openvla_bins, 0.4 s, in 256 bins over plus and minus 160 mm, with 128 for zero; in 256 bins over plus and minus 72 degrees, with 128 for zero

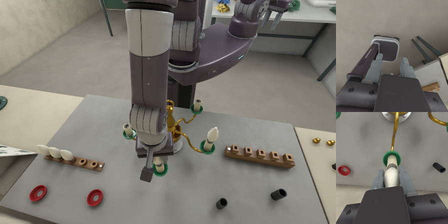R -31 148 488, 3 62 78, 100 -8 2, 33. L 532 -456 817, 2 65 76, 57 62 -54, 42. Base. Camera 670, -3 -65 -76

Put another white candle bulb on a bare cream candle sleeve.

128 128 128 128 132 133 75 128 128 128 128 128 128 115 128 128 128
